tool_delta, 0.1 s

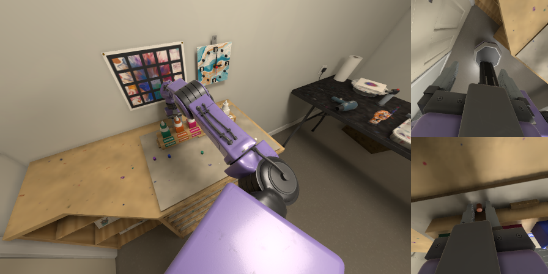R -163 567 595, 8 98 -16, 88 0 47, 28. L -368 250 -46, 0 100 0, 62 0 79, 94. Base. Head -52 48. Camera 1479, 0 75 66, 100 0 0

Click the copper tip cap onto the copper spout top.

R500500500500500500472 L500500500
